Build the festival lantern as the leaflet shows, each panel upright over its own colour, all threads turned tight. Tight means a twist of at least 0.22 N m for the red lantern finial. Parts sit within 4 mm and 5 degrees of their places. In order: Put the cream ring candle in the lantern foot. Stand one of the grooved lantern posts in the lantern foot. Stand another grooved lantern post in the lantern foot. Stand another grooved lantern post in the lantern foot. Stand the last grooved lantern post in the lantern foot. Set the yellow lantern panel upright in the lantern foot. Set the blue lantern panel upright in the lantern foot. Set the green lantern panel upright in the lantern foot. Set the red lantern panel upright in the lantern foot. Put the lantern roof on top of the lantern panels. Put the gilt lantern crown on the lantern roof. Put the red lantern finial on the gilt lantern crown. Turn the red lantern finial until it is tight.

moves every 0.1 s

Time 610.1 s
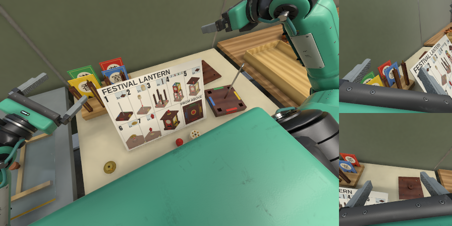C557 R538552373462553575580478556110e630582320 L423575322535506593585539465110e378633206

R500499499 L500499499
R500497499 L500498499
R500493498e500493500 L500493499e500494500
R500487498e500488500 L500487498e500487499
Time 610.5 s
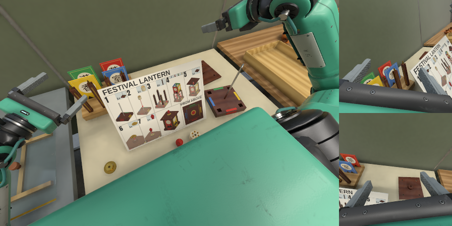C557 R538552373461553575580478556110e630582319 L423574322535507593585539465110e378634206

R500482498e500483500 L500482498e500482499
R500477498e501477500 L499478498e499480502
R500473499e502471501 L499473499e498478506
R500475499e501474501 L500475499e499479504
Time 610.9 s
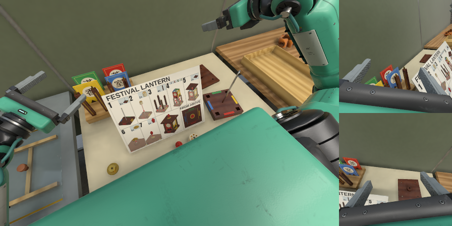C557 R539550373462553575580478556110e631581320 L423573322535506593585539465110e378633207

R500478499e500479500 L500479499e500480500
R500480498e500480500 L500480498e500480499
R500479498e500479500 L500479498e500480500
R499478498e500478500 L500478499e500480501
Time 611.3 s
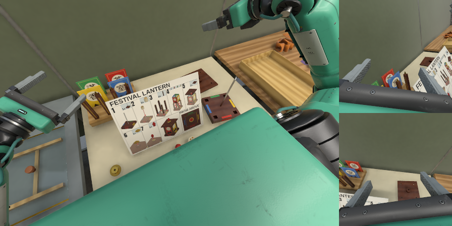C557 R539550373462553575580478556110e631581320 L423573322535507593585539465110e378633208

R499478498e500478500 L500478499e500479501
R500478499e500479500 L500479499e500479500
R500479499e500479500 L499479498e500479499
R500479498e500480500 L499479498e500479499
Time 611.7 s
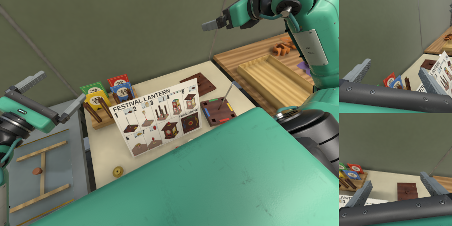C557 R538550373462553575580478556110e631581320 L423573322535507593585539465110e378633208

R500478498e500479500 L500479499e500479500
R500478498e500479500 L500479499e500479500
R500478498e500478500 L500478498e500479500
R500479498e500479500 L500479498e500479500
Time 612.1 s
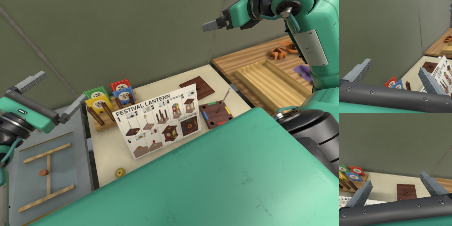C557 R539550373462553575580478556110e631581320 L423573322535507593585539465110e378633207

R500480499e500481500 L500480499e501480499
R500484499e498486499 L500484499e502481496
R500489498e499491499 L500489498e502486495
hold
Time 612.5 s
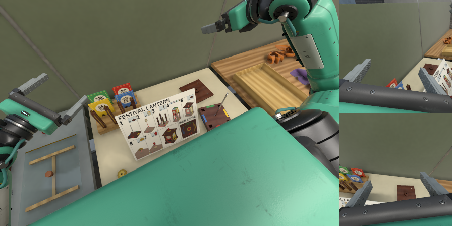C557 R539552373462553575580478556110e630583319 L423575322535507593585539465110e378633206

hold
R500498499 L499499499
hold
hold
hold
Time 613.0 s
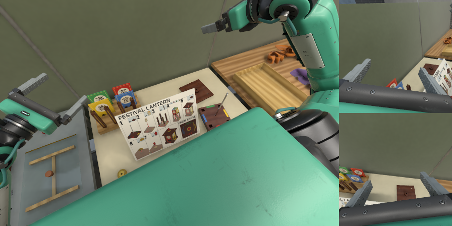C557 R539552373461553575580478556110e630582319 L423575322535507593585539465110e378633206

B498495497
B493486492
B489476487
B484468482
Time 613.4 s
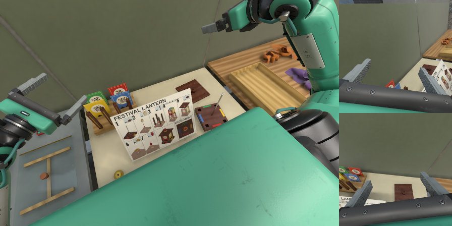C557 R539552373462553576580477556110e632582319 L424575321535506593585539465110e380633206

B480460477
B477453473
B474447470
B472444467
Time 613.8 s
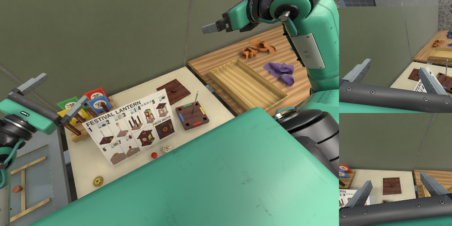C557 R539552373462553575580478556110e631582319 L423575321535506593585539465110e379633205

B471442466
B470441466
B471442467
B473445468
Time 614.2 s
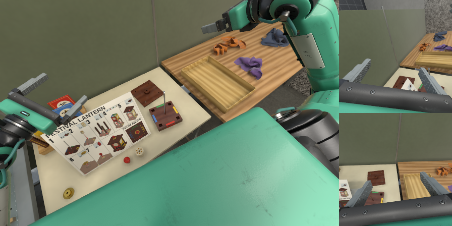C557 R539552373461553575580478556110e630582319 L423575321535507593585539465110e378633205

B475449470
B477454474
B481462478
B486470482
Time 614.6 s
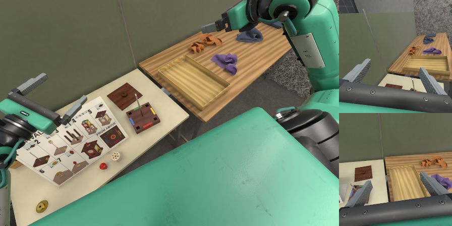C557 R538552373461553575580478556110e632582318 L423575321535507593585539465110e379633206

B490479488
B495489494
hold
hold
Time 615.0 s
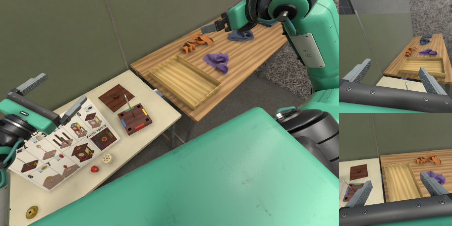C557 R538552373461553575580478556110e629581319 L422575322535507593585539465110e377632205

hold
hold
hold
hold
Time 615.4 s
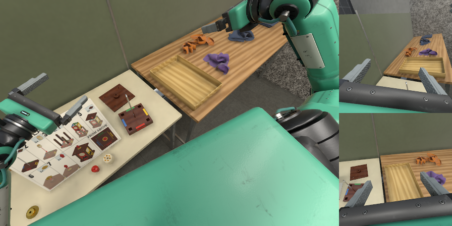C557 R539552373461553575580478556110e630582319 L423575321535507593585539465110e378633206

hold
hold
hold
hold
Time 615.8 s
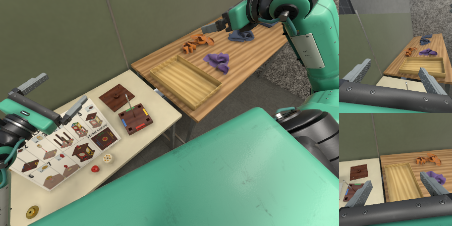C557 R539552373462553575580478556110e630582319 L423575322535507593585539465110e378633206

Le489491497
Le472476491
Le463464488
Le463460488
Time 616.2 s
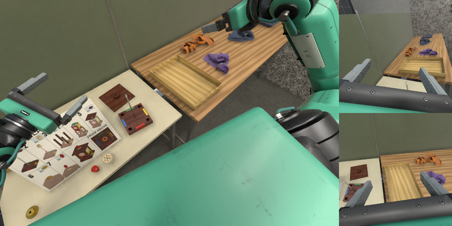C557 R539552373461553575580478556110e630582319 L423574322535507593585539465110e368624203

Le467460490
Le471461493
L500499499e475462495
Le478464497
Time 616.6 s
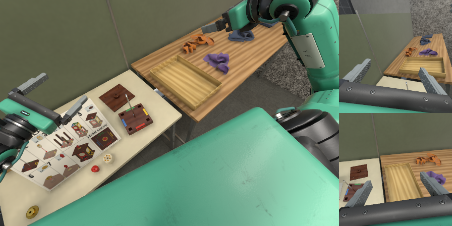C557 R539552373462553575580478556110e630582319 L423575322535507593585539465110e356607199

Le481466498
L499499498500499500500e484468499
Le486470500
Le488472500
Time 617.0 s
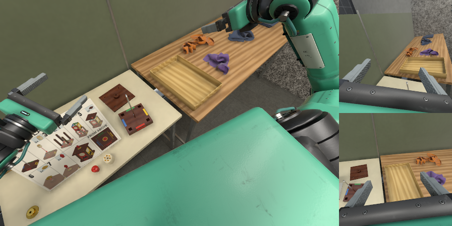C557 R539552373462553575580478556110e630582319 L423575321535507594585539466110e349593199

L500499499
Le497493501
hold
hold
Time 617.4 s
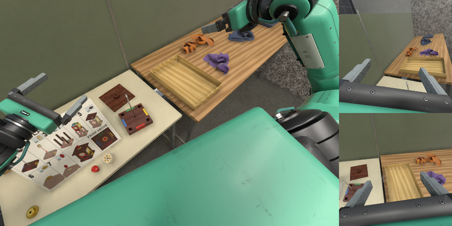C557 R539552373462553575580478556110e630582319 L423575322535507593585539465110e347589199

L500500499500500500460
L500508502497498500460
L500518507492495500470e506519513
L499527512488492499500e512532521
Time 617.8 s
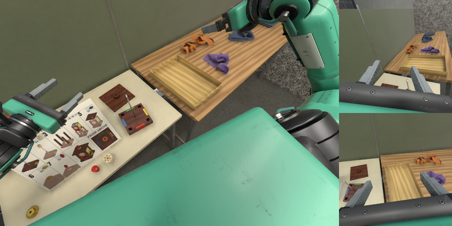C557 R539552373462553575580478556110e630582320 L423579323532512594586537466070e348592201

L500532514486490498500e514533526
L501530513486490497500
L503527511486489497500
L504523507486488497500
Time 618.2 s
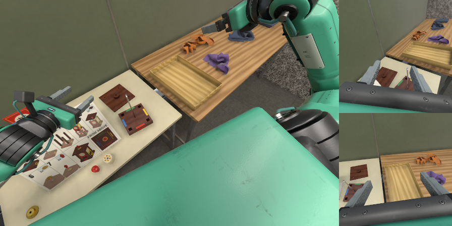C557 R539552373462553575580478556110e630582319 L424592330518531593592527473068e354605213

L505520503486487497500
L506520501487487497500
L506521499488487497500e515514530
L506523496489486497500e513510528
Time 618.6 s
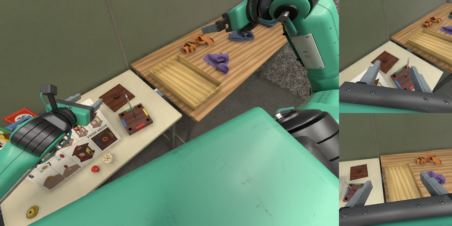C557 R539552373462553575580478556110e630582319 L426602331503549587597519486068e361612226

L506524494490485496500e511505525
L506524493491487496500e492477526
L505524491493488496500e478453528
L502525490494488497500e479448529
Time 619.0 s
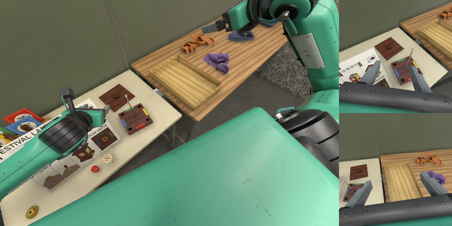C557 R539552373462553575580478556110e630582319 L429613328489560579599513504068e359604238

L503527488495488497500e484443533
L503529486496488496500e492444535
L502532484497487496500e498447537
L502535482497487496500e508449543
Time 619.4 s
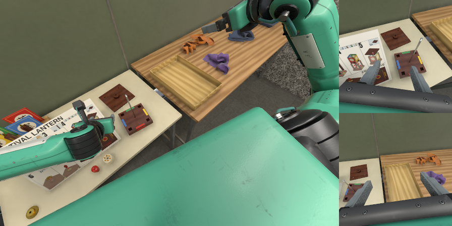C557 R539552373462553575580478556110e630582319 L430624324479565573598509520068e355581253

L501537480498487497500e515458544
L498542477499486497500e522473541
L496545475499484497500e525491536
L494547474499483497500e524509527
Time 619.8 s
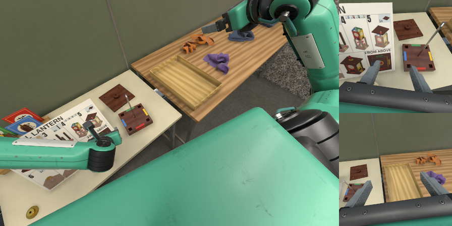C557 R539552373462553575580478556110e630582319 L430644314466567565590505542068e364569270

L493547473500482497500e520523517
L492546473500482497500e514533505
L490546474499482497500e509539495
L489545475499482497500e505539488
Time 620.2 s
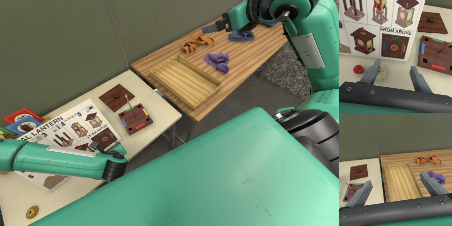C557 R539552373462553575580478556110e630582319 L426665303452569554576502565068e370582273

L489542475499482497500e504537485
L490535479499485498500
L492527483500488498500
L495515490500493498500
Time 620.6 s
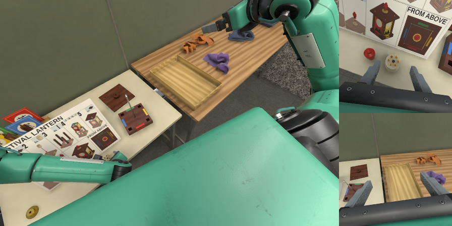C557 R539552373461553575580478556110e630582319 L422680295444571542560501580068e371596267

hold
L500500499500500500500
L500499499
L499500499
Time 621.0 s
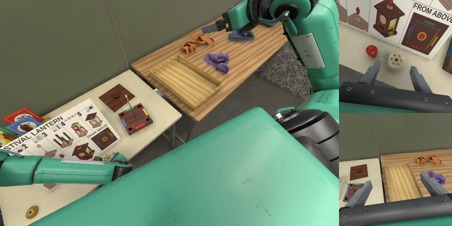C557 R539552373461553575580478556110e630582319 L421682293443572540557500582068e371597266

L496508502
L493518506e503503501
L490523508e504502503
L488523508e504500504
